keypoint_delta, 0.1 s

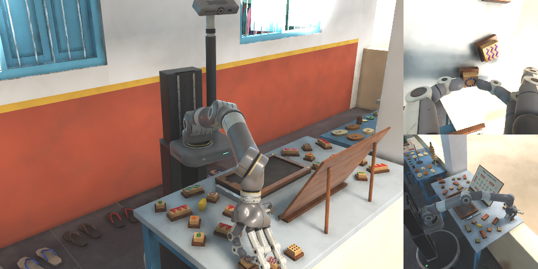R 120 737 877, -5 95 -32, 57 -23 -79, 25, tips 0 -26 158, 30 116 165, 0 22 160, -30 115 165. Base. Camera 1652, -1 36 93, 100 2 0

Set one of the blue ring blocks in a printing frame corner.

R499473509508496487491503511t500504499i500498501m500495498r500499501 B500500500
